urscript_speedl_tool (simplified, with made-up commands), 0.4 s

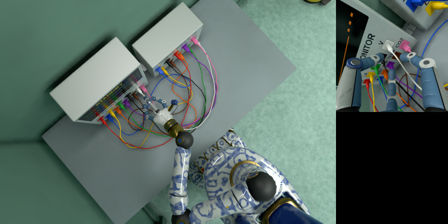R -91 1142 133, -62 40 68, 27 92 -29, 40, tips 0 -28 147, 24 14 147, -24 14 147. Base. Camera 1274, 0 100 8, 100 0 0

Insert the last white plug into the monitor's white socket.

speedl(in_tool([0.014, -0.063, -0.192, -0.48, 0.01, 0.00]), a=5)
rq_move(127)
set_thumb([0.000, -0.041, 0.000])
set_index([0.036, 0.021, 0.000])
set_middle([-0.035, 0.020, 0.000])
set_base([0.000, 0.000, 0.000])
